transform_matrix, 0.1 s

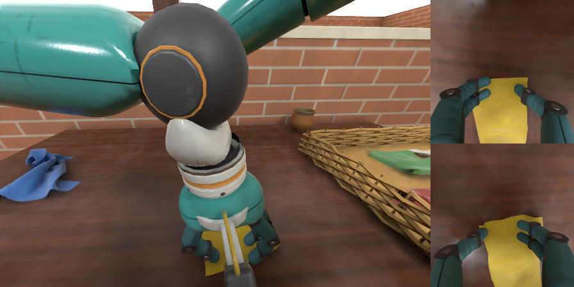R 526 22 22, 2 -15 -99, 9 -98 15, 49, tips 0 -33 146, 12 33 147, -12 33 147. L 309 -26 22, 2 -17 -99, -9 98 -17, 39, tips 0 29 145, 12 -27 147, -12 -27 147. Base. Head 0 29. Camera 199 0 260, 88 0 -48, 0 -100 0
right matrix: 0.996 0.087 0.019 0.526 0.089 -0.984 -0.152 0.022 0.005 0.153 -0.988 0.022; gripper: 0.049; thumb: 0.000 -0.033 0.146; index: 0.012 0.033 0.147; middle: -0.012 0.033 0.147
left matrix: -0.995 -0.094 0.018 0.309 -0.095 0.981 -0.171 -0.026 -0.002 -0.172 -0.985 0.022; gripper: 0.039; thumb: 0.000 0.029 0.145; index: 0.012 -0.027 0.147; middle: -0.012 -0.027 0.147
base: 0.000 0.000 0.000
head: -0.001 0.500

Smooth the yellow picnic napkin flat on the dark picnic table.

right matrix: 0.996 0.086 0.019 0.526 0.088 -0.984 -0.157 0.022 0.005 0.158 -0.987 0.020; gripper: 0.051; thumb: 0.000 -0.035 0.146
left matrix: -0.995 -0.096 0.016 0.307 -0.097 0.980 -0.173 -0.026 0.001 -0.174 -0.985 0.021; gripper: 0.041; thumb: 0.000 0.030 0.146; index: 0.012 -0.028 0.147; middle: -0.012 -0.028 0.147
